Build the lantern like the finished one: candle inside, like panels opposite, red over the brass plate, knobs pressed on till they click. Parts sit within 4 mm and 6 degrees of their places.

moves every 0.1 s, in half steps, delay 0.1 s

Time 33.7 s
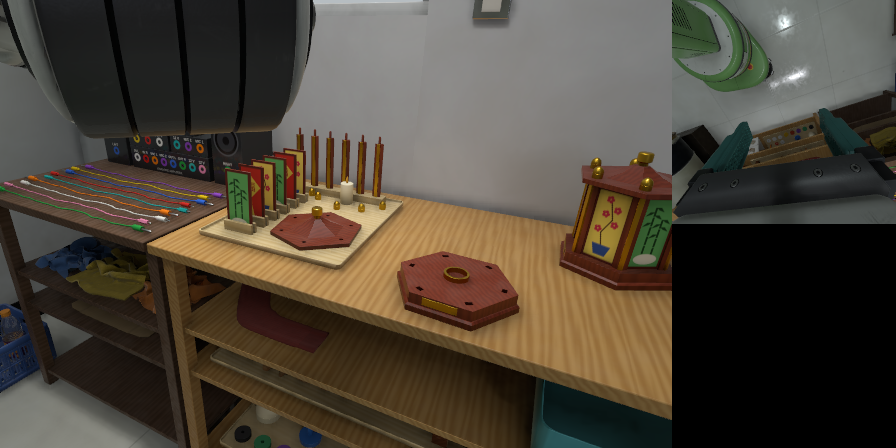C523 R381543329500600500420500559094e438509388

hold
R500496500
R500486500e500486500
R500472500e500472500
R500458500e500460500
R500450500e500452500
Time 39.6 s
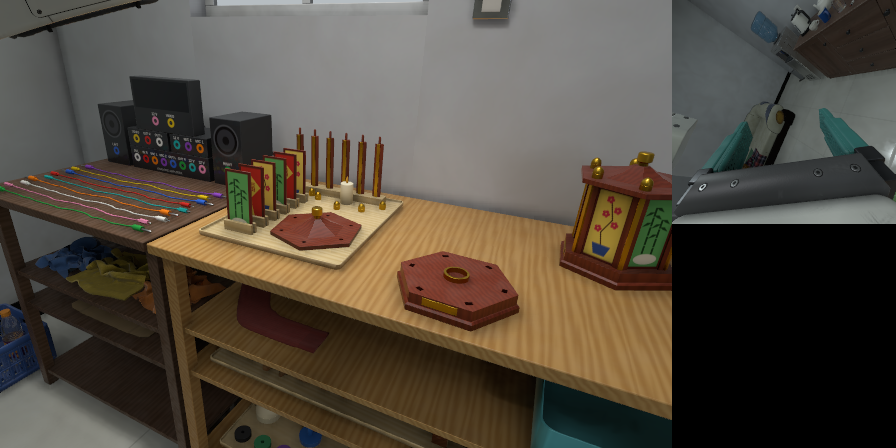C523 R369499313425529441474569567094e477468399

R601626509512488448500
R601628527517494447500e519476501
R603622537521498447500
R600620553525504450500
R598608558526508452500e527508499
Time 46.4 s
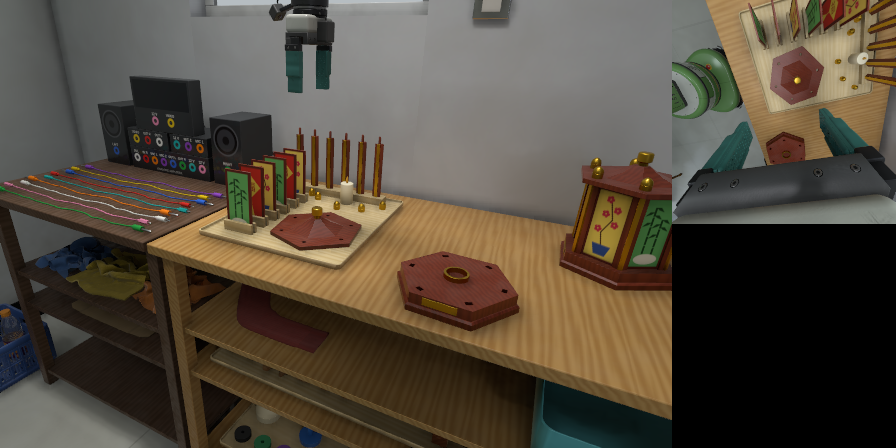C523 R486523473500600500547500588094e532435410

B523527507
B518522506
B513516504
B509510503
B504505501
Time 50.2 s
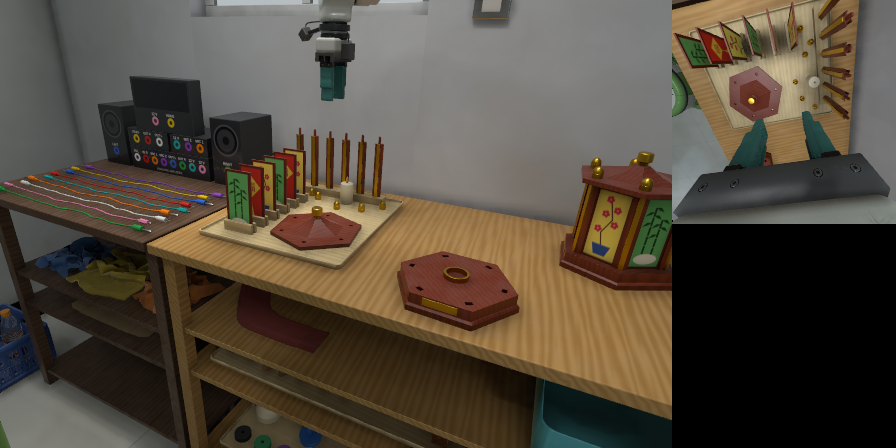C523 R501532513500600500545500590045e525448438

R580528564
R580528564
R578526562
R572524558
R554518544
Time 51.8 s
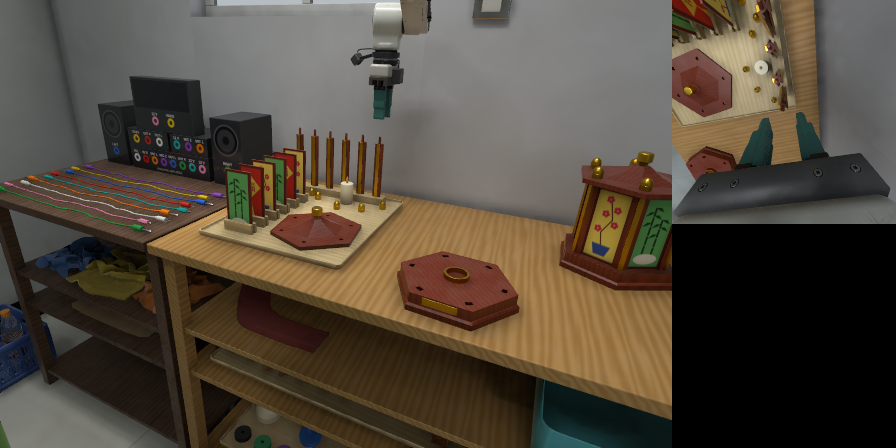C523 R532546535500600500543500590034e520465456

R500564500
R500566500
R500566500
R500564500
R500558500
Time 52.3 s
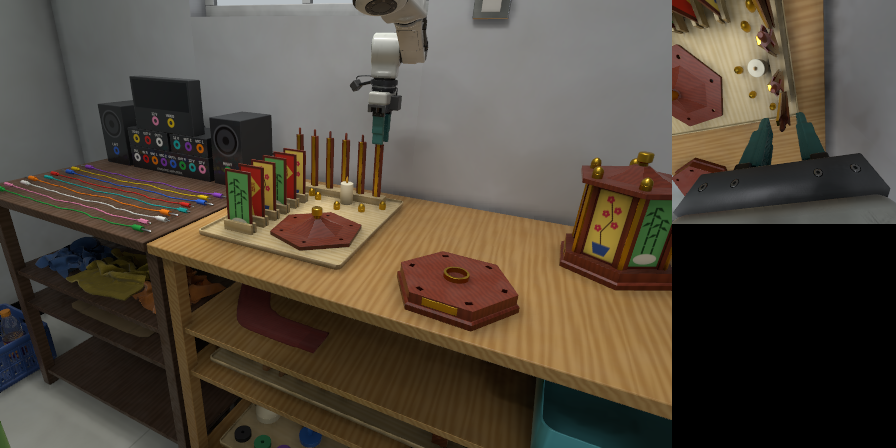C523 R532563535500600500543500590034e518476459

R500544500
R500528500500500500475
R498514500
hold
R500500500
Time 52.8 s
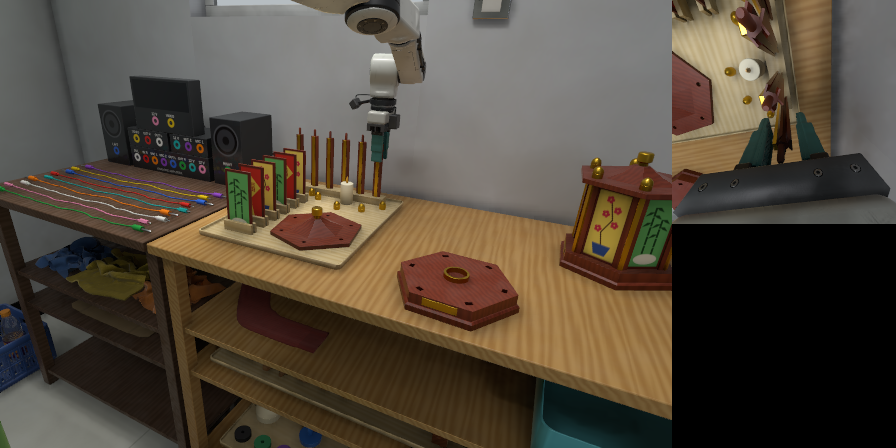C523 R532573535500600500543500590034e515483461

hold
hold
R500500500
hold
hold
R500484500
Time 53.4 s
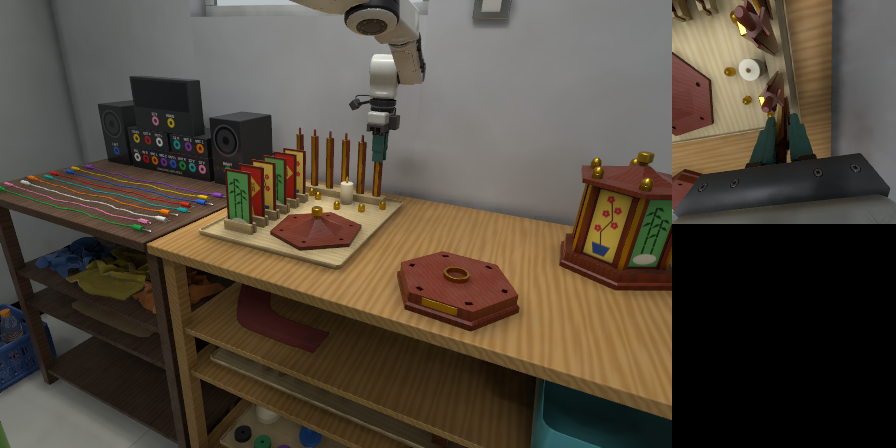C523 R532574535500600500543500590018e515483461

R500464500
R500434498
R500414494
R502416476500502500500
R502436454500506500500
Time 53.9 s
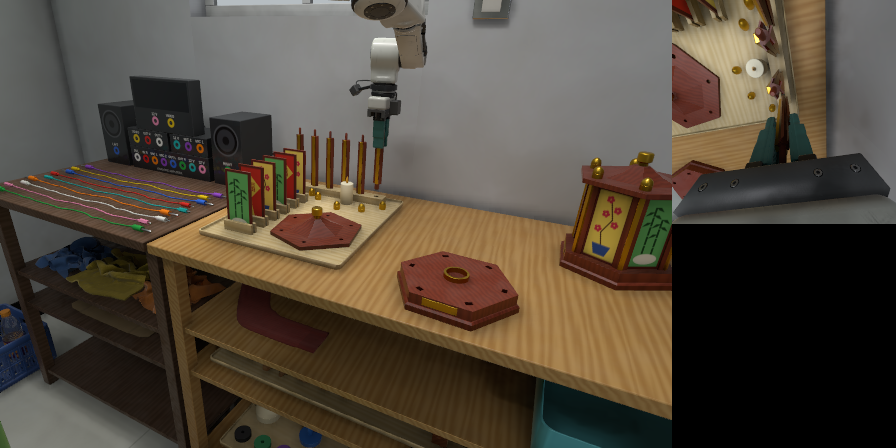C523 R532562535500600500543500590018e518475458

R506464426500510500500
R505486404500514502500
R507498390500516502500
R507500388498516500500
R507500388498516500500
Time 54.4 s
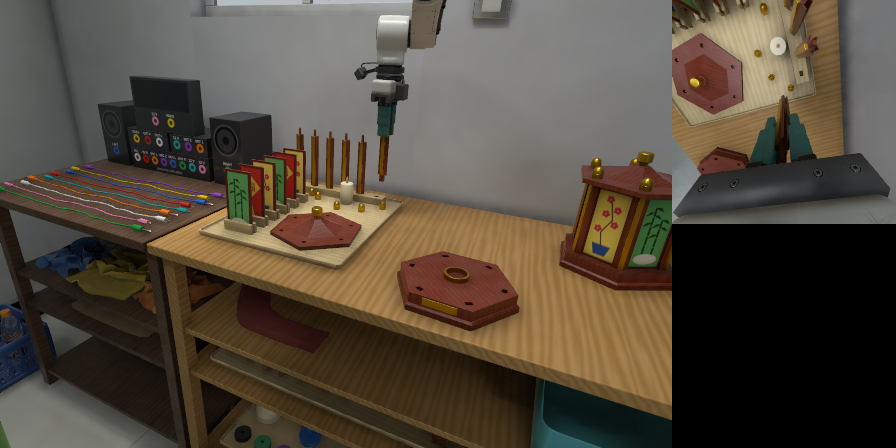C523 R533553514500600501552499586018e526465437

R507502390500516502500
R507502388500516502500
R507502388500516500500
R507500390498516500500
R507500388498514500500
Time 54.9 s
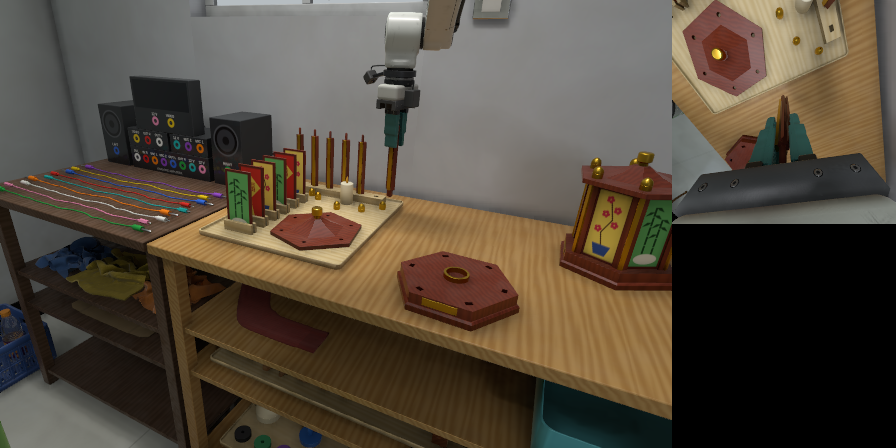C523 R535553485500600501564499577018e528460410

R507502388500514502500
R507500388500516500500
R507500390500516500500
R507502390500516500500
R507502388498516500500
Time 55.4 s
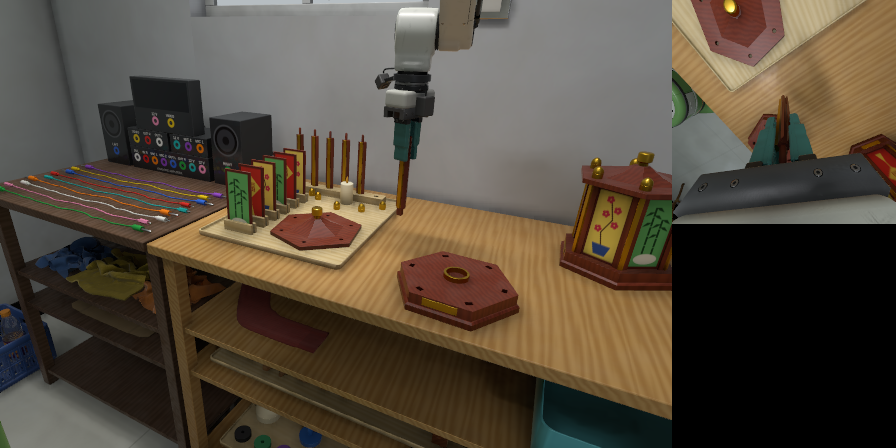C523 R536553455501600501574499567018e522455384

R507500388498516500500
R507500390500516502500
R507500390500516502500
R507502390500514500500
R507504394500514500500
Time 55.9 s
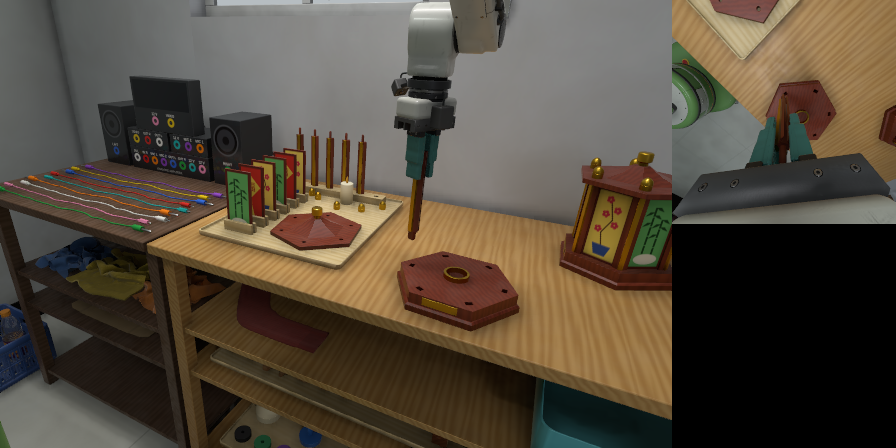C523 R538554426500600500583500556018e509452362

R506514414500512500500
R504522440498510500500
R502522470
R500518488
R500510498
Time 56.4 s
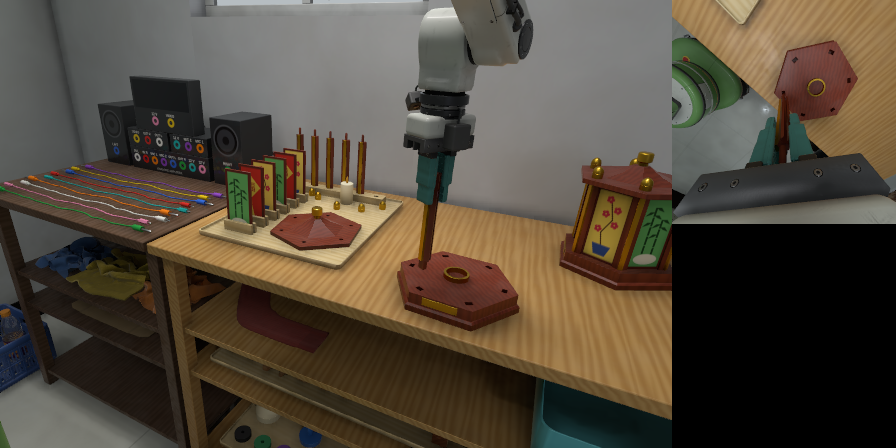C523 R539558407500600500588500548018e500453351

hold
hold
R500500500
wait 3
R500506502
R498514502502498500500
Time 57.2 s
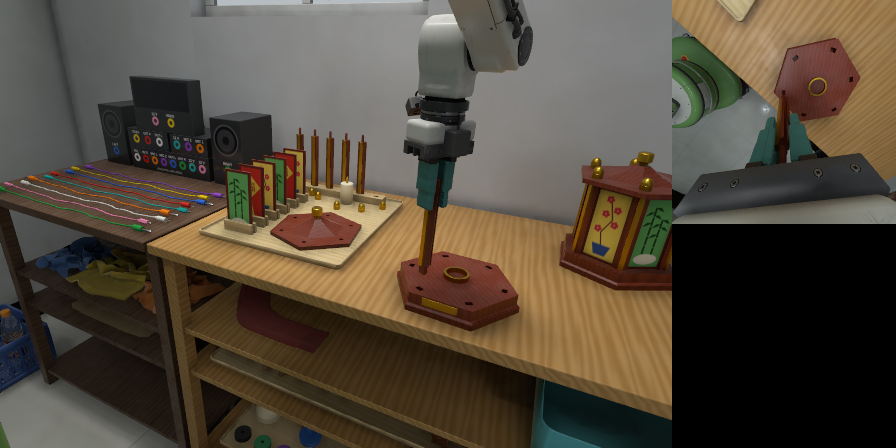C523 R539559406500600500588500548018e500454351

R498524504
R498530504500498500500
R500534504
R500532502
R500528502
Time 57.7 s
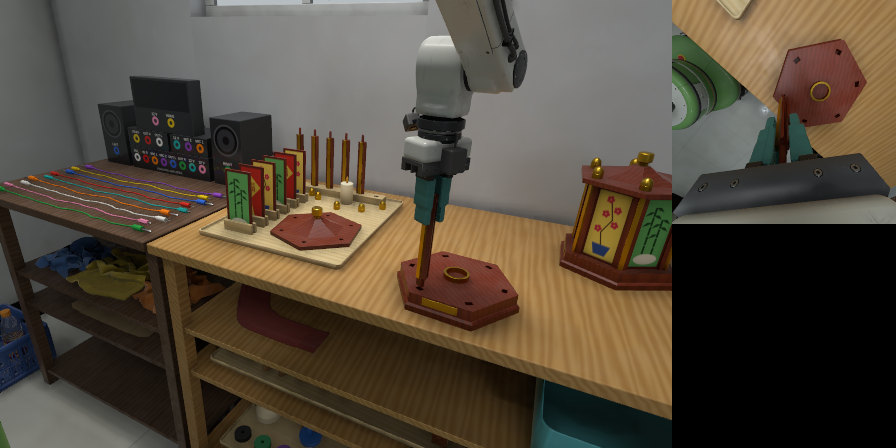C523 R539567407500600500587500549018e502458352

R500524500
R498518500
R500512500
hold
hold
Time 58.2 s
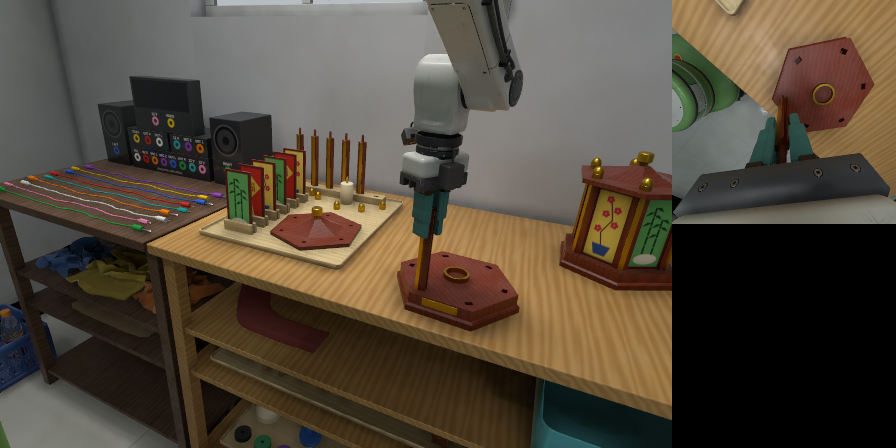C523 R539572407500600500587500549018e503463353

hold
R500500500500500498516
R500498500
hold
hold
hold
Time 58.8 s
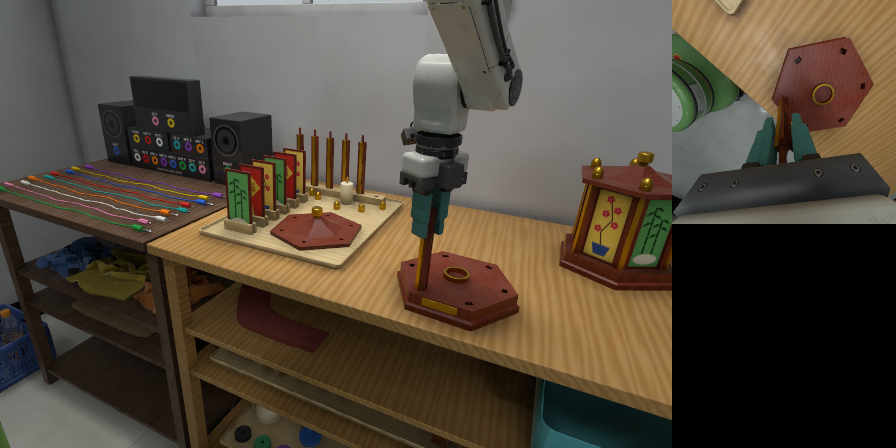C523 R539572407500600500587500549028e503462353

hold
hold
hold
hold
hold
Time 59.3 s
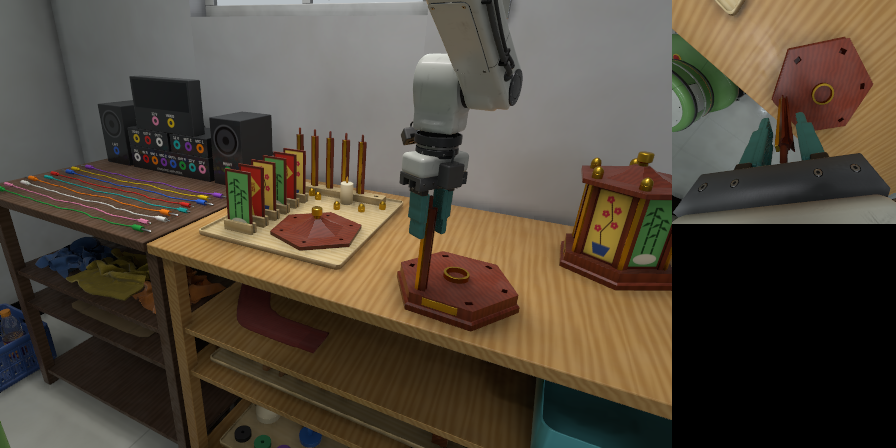C523 R539571407500600500587500549034e503462353

hold
hold
hold
hold
R500484500
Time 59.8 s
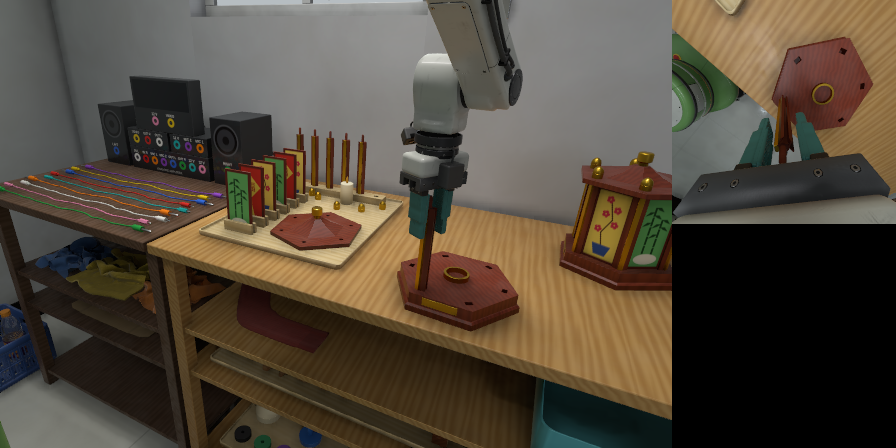C523 R539571407500600500587500549034e503462353

R500464500
R500432500
R498410502
R498402510500498502500
R496412524500496502500
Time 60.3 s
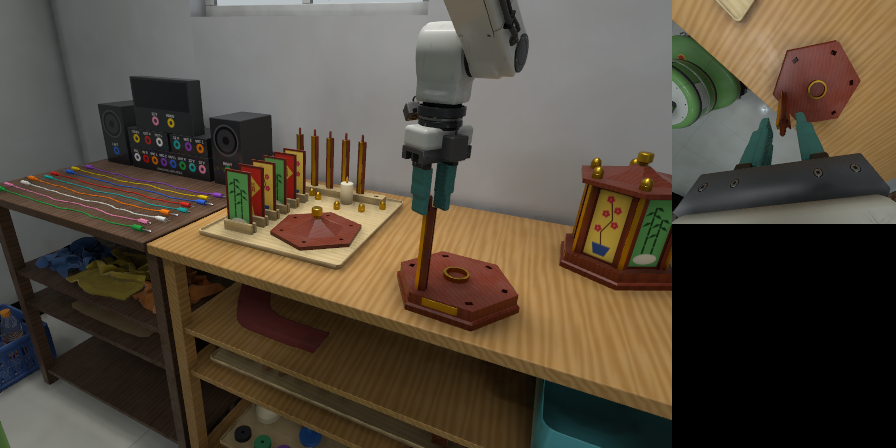C523 R539559407501600500587499549034e500453351

R490434552500492500500
R486458580500490500500
R485476602500488500500
R485484610500486500500
R485486612500484500500
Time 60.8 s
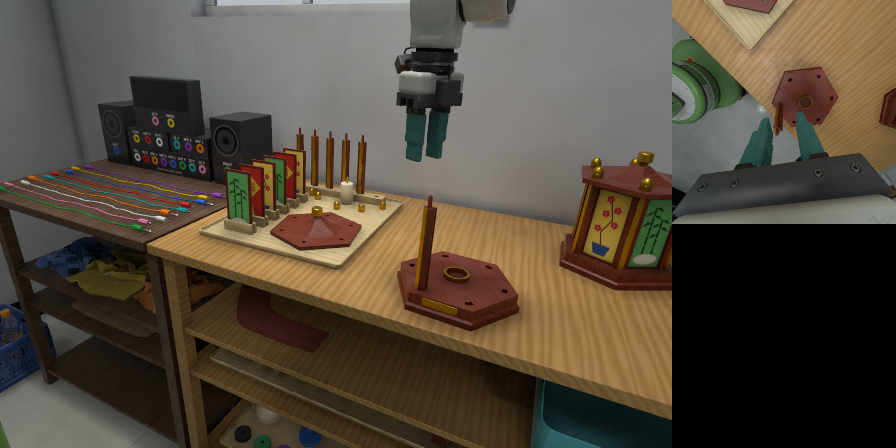C523 R537543423500600500583500555034e505443359

R483488612500484500500
R483488612502486500500
R483486612502486500500
R485486612500486500500
R483488612500486500500
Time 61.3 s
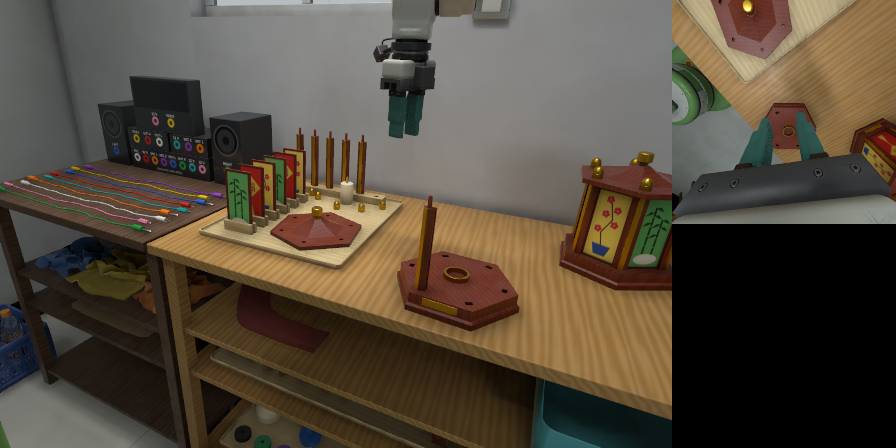C523 R533540453500600500575499566034e519443381

R483496612500486500500
R483504610500484500500
R483516610500484500500
R485522608500486500500
R485526608502486500500
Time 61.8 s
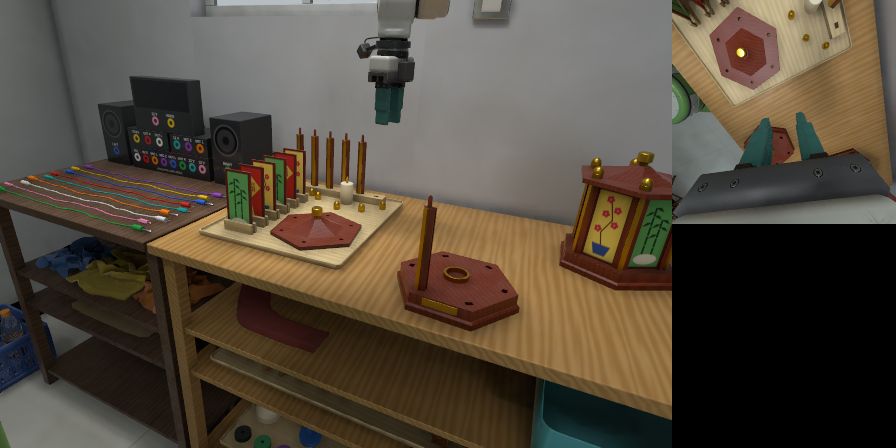C523 R528540483500600500565500576034e527448407

R485528608502486500500
R483528608500486500500
R483528610500484500500
R485528610502484498500
R485528608502486498500
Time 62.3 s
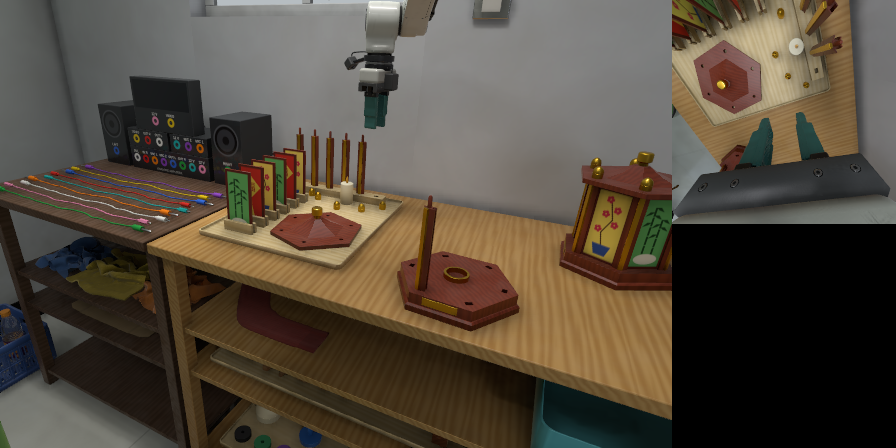C523 R524547512499600499555501584034e527458435

R485526604502486500500
R487524596502486500500
R490518572500490498500
R494510548500494498500
R498504522
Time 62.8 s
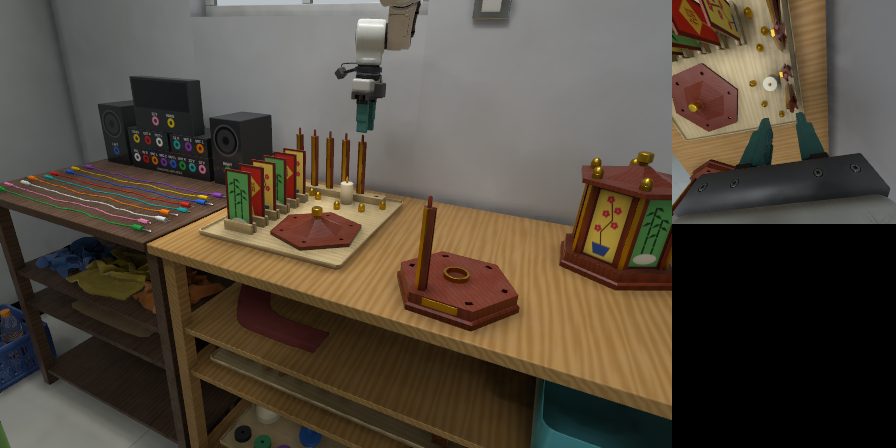C523 R521554537500600499544501590034e518468460

hold
R500498500
R500498500
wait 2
R500508500
R500522500
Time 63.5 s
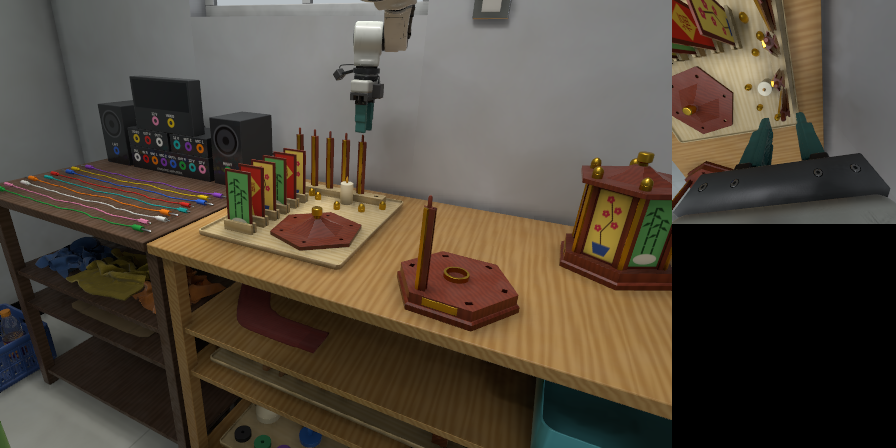C523 R520555540500600500543500590034e517469462

R500542500
R498556500
R498562500
R498560500
R500546500
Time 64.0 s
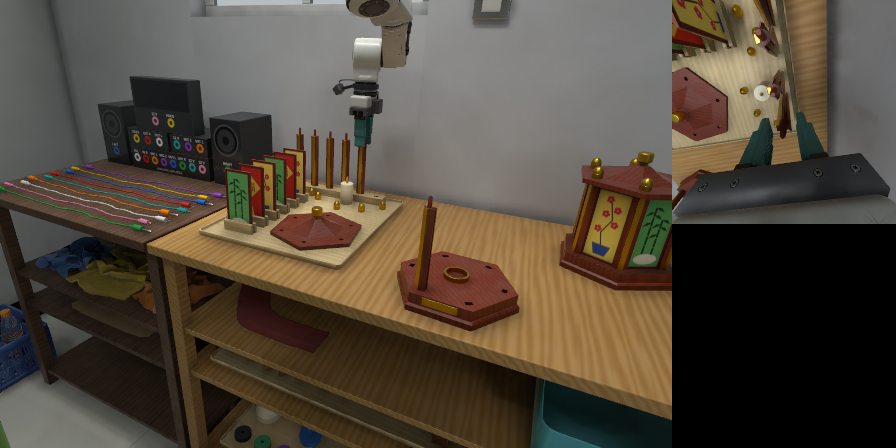C523 R520566540500600500543500590034e515476464

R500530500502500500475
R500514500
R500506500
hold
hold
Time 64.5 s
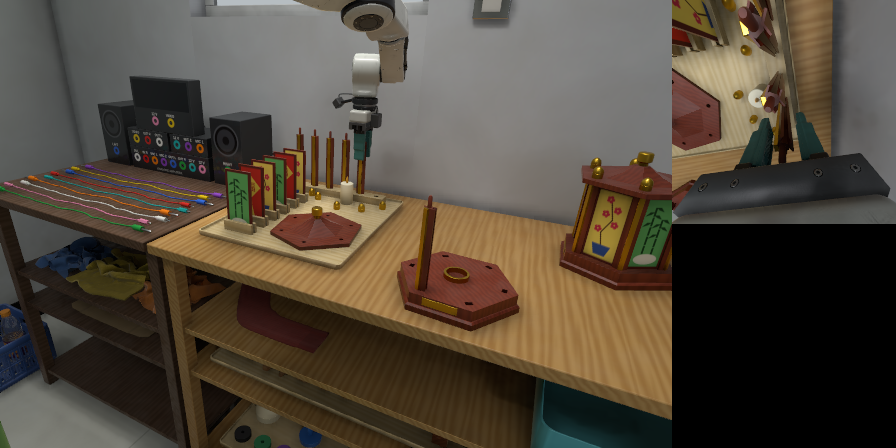C523 R520574540500600501543499590033e513481465

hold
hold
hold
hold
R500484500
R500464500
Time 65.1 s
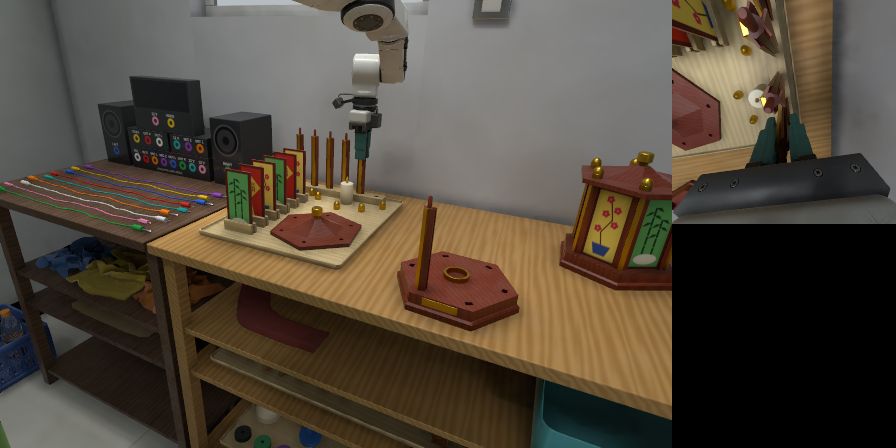C523 R520573540500600500543500590018e513481465

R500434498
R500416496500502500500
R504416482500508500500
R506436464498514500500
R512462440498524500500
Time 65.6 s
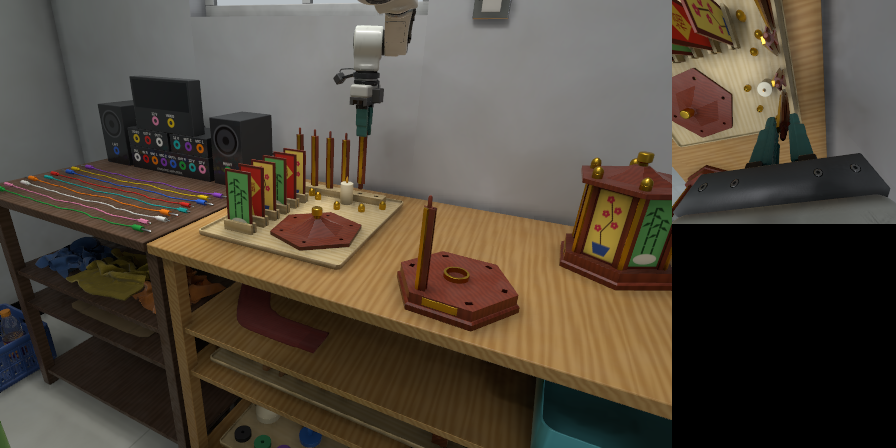C523 R521556538501600501547499589018e517470461

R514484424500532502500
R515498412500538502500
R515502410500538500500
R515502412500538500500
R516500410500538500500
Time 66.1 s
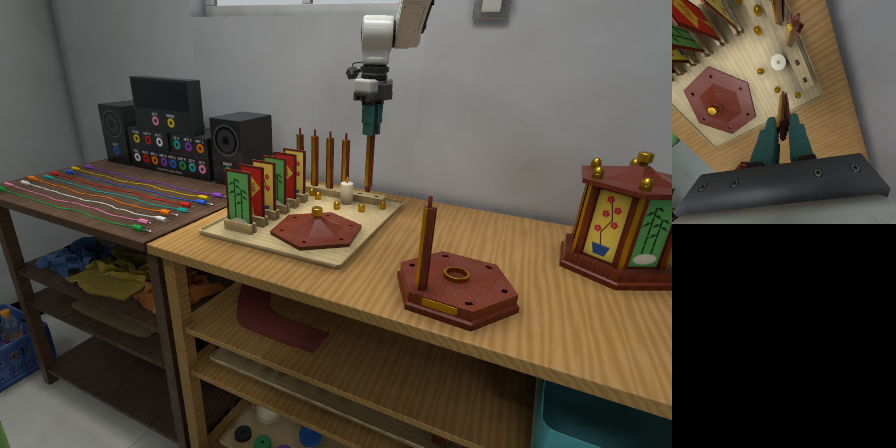C523 R524553517501600501571499570018e525462443

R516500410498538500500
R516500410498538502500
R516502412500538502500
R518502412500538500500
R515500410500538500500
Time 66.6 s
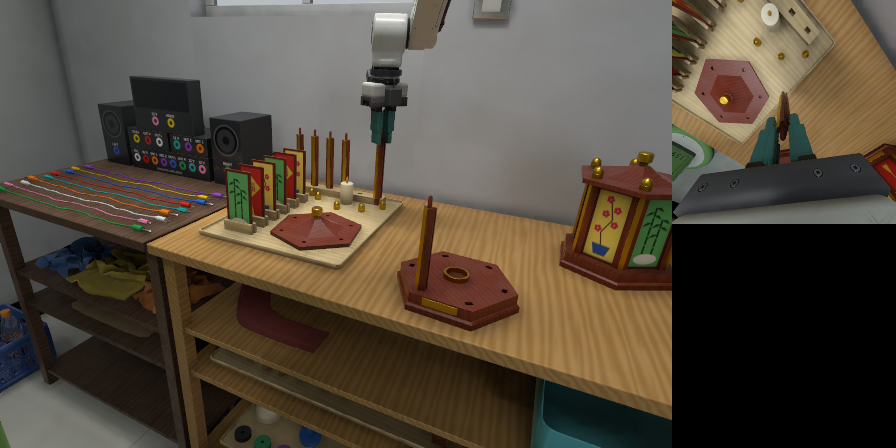C523 R528553493500600500591500541018e528458421

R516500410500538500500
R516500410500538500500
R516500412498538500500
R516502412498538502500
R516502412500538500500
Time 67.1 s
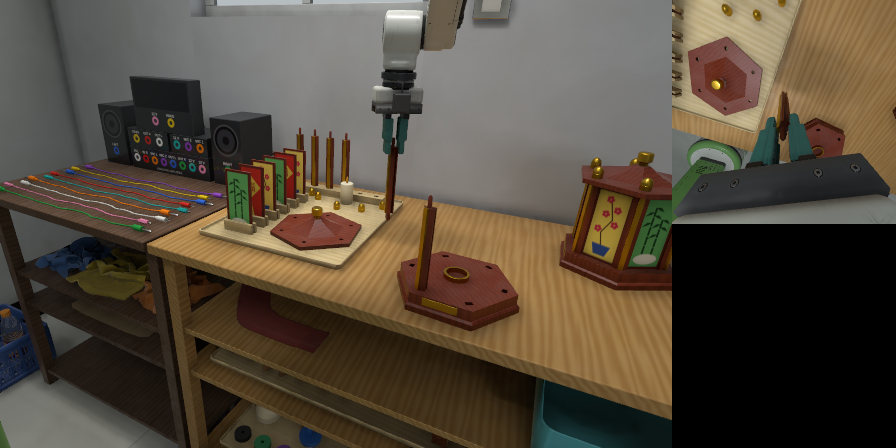C523 R532553470500600500600500507018e526453401

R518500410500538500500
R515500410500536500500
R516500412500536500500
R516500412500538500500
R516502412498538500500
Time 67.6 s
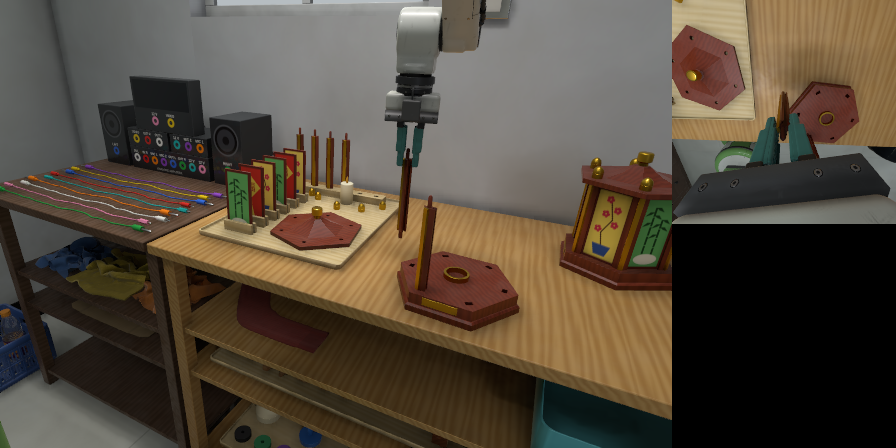C523 R536554446500600500596500473018e520450381

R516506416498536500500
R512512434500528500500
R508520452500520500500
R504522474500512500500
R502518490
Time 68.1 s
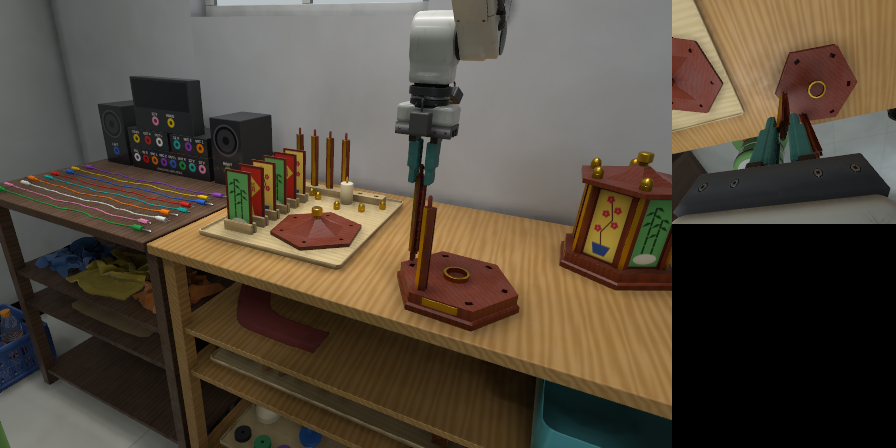C523 R539557428500600500586500449018e513449368

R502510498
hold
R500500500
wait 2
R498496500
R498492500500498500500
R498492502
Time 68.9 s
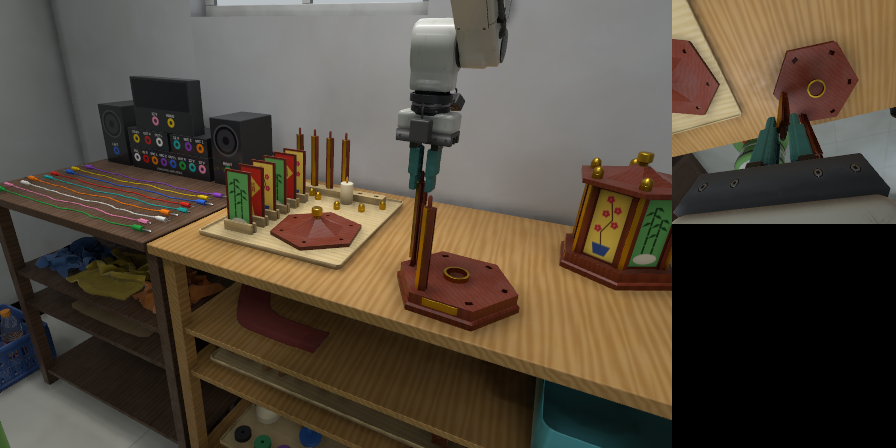C523 R539559428500600500585500448018e513451367

R498498502500498500500
R498508500
R500518500
R500522500
R500522500
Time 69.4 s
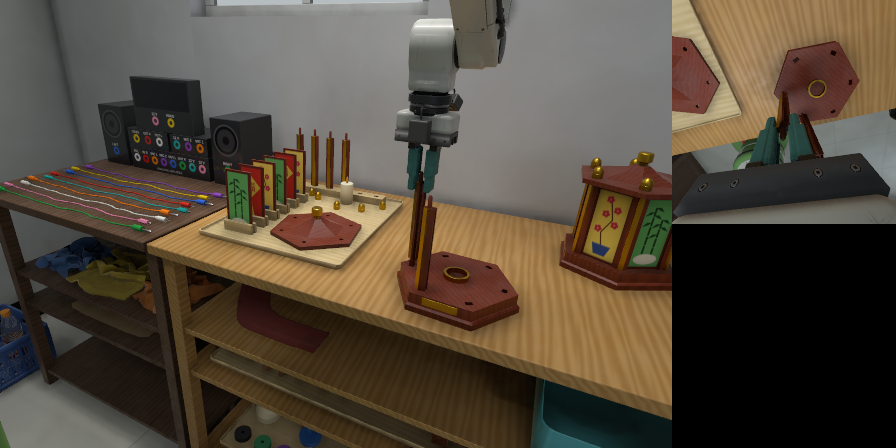C523 R539560428500600500586500449018e513451367

R498516500
R500510500
hold
hold
R500502500500500500516
hold
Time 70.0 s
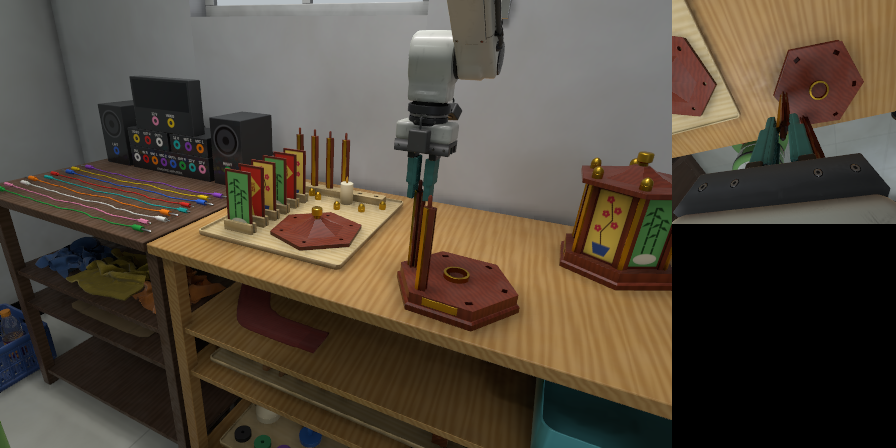C523 R539563428500600500586500449018e514454368

R500500500
hold
hold
hold
hold
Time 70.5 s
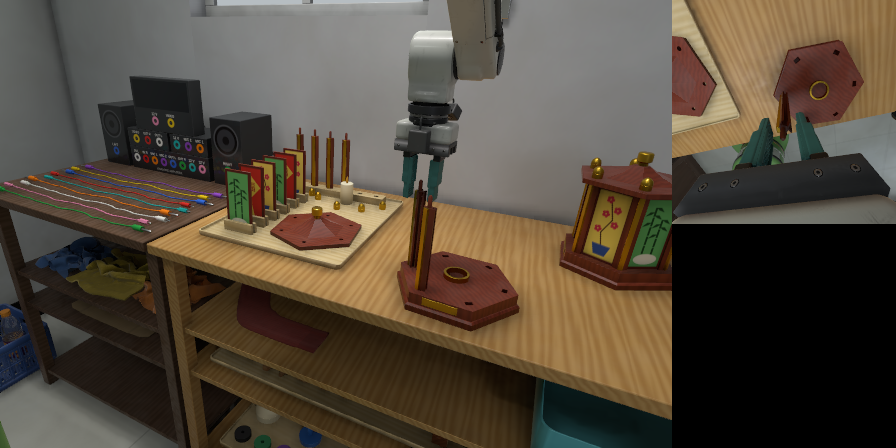C523 R539563428500600500586500449034e514454368

hold
hold
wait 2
R498484500
R498466500
R500438500
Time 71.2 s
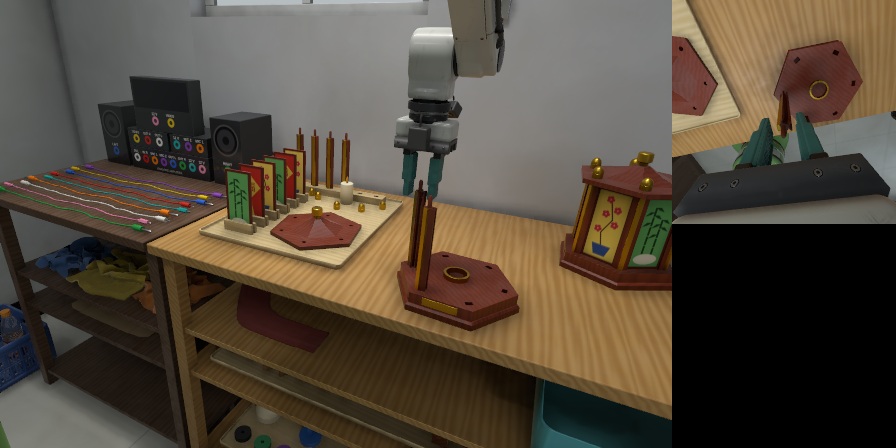C523 R539561428500600500586500449034e514453368

R498422506500502500500
R494422526500510500500
R486440550500518500500
R478462578500526500500e522486544
R475478594500534500500e532510552
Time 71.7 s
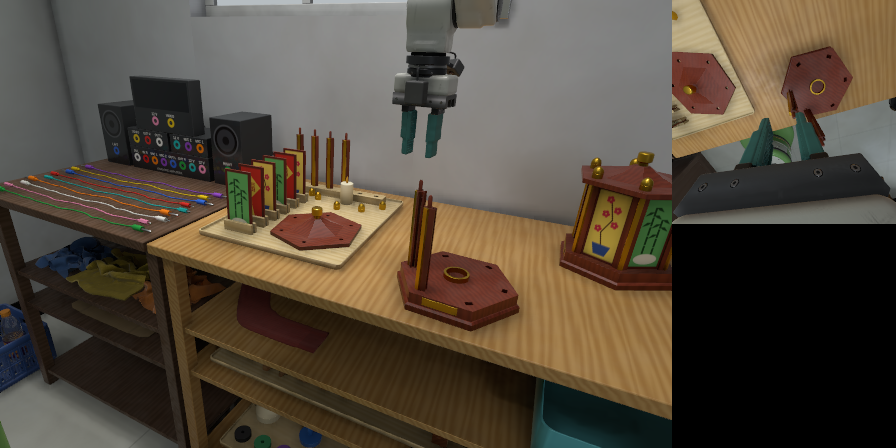C523 R537544435501600500581499442034e512441370

R473486602500536502500
R473486604500536500500
R473486604500538500500
R473486604500538500500
R473486602500538500500
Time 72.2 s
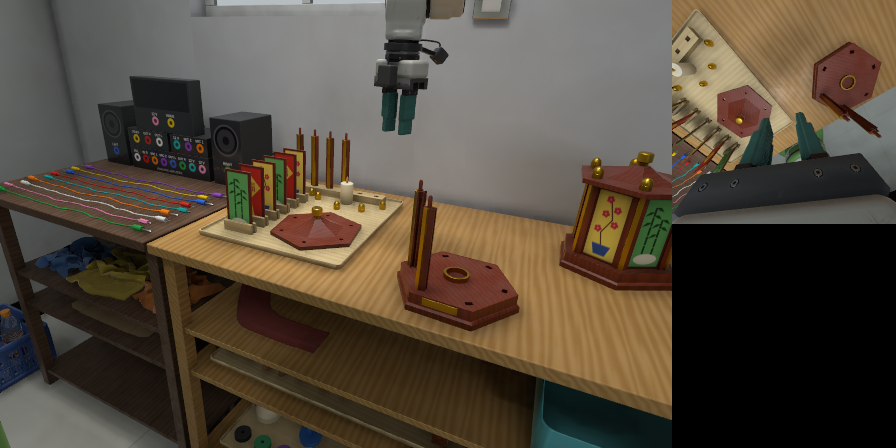C523 R530540463500600499557500418034e521441389

R471488602502538500500
R473492602502538500500
R473500602500536500500
R473512602500536500500
R473522602500538500500
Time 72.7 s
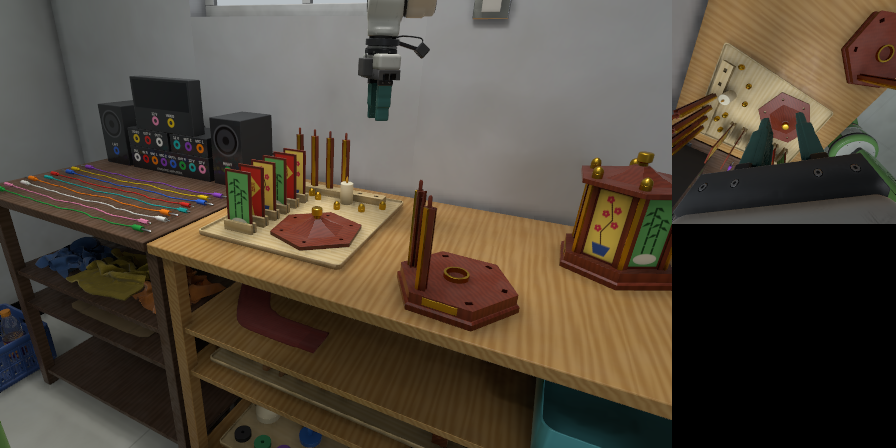C523 R523539490500600499527500404034e526442414

R473526600500538500500
R473528600500536498500
R473530600502536498500
R475530600502538500500
R475528598500538500500
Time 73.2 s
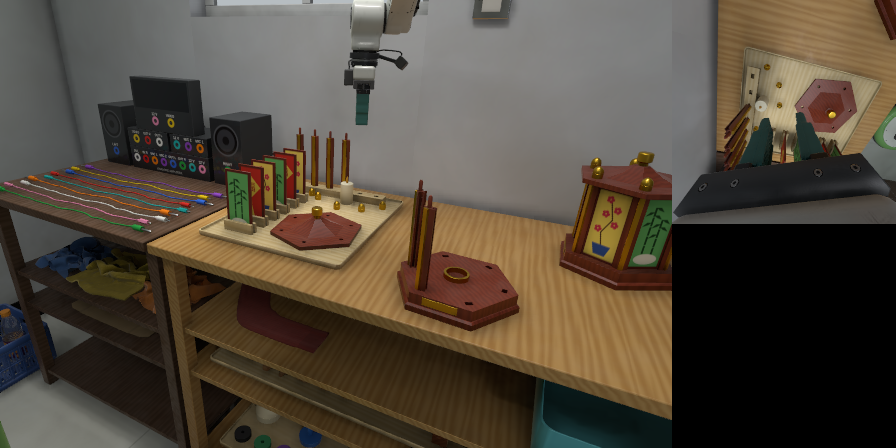C523 R516546517500600500493500400034e524450441

R473528598500536500500
R473528596502534498500
R476526588502532498500
R482518566502526500500
R490512542500516500500
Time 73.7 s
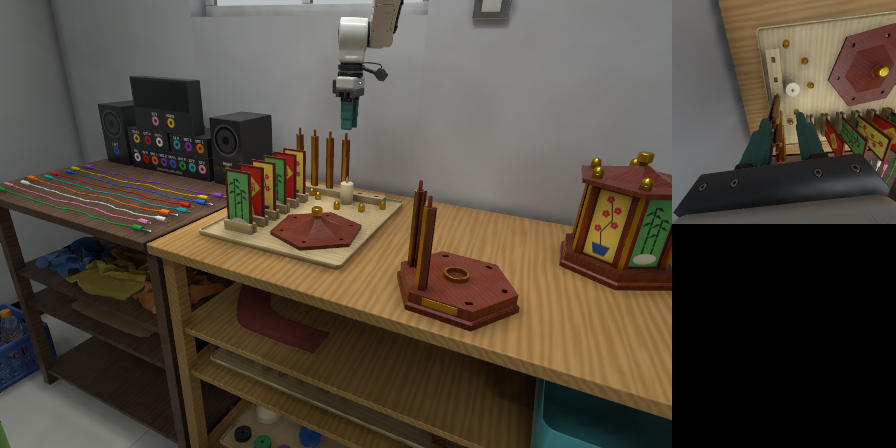C523 R510553542500600500462499408034e515460465

R498506520500508498500
R498502508
R500498500502500500500
R500498500
hold
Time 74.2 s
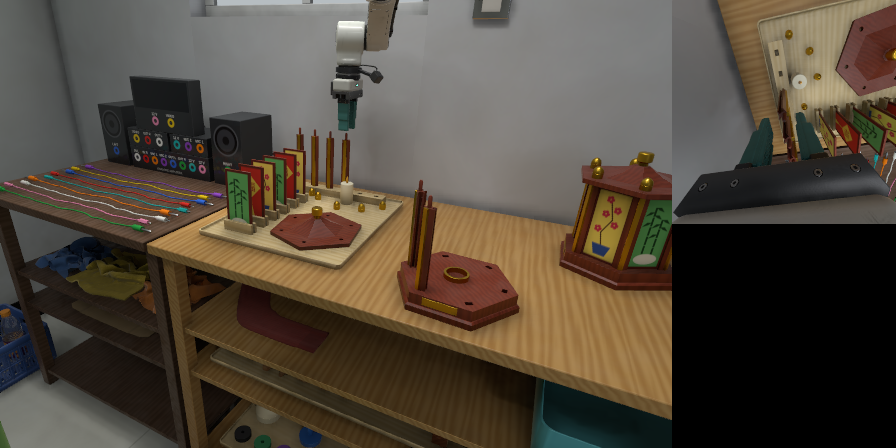C523 R509555546500600500457500410034e512463470

hold
hold
R498508500
R498520502
R498538502
R498552502
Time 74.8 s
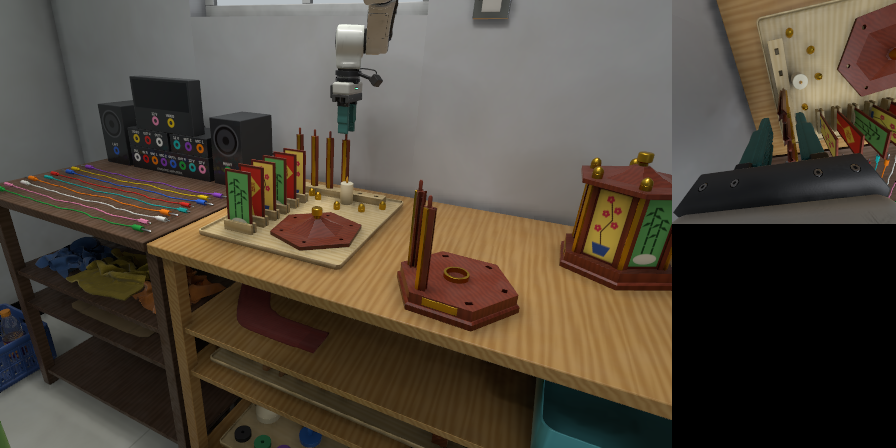C523 R509558546500600500457500410034e512464470

R498564500500502500500
R500564500
R500550500500500500500
R500530500500500500476
R500514500
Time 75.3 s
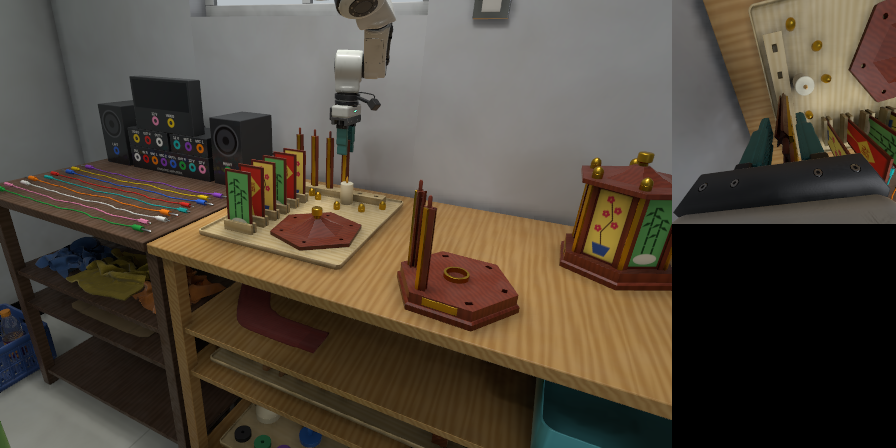C523 R509572546500600500456499410034e509475473

R500506500
hold
hold
hold
hold
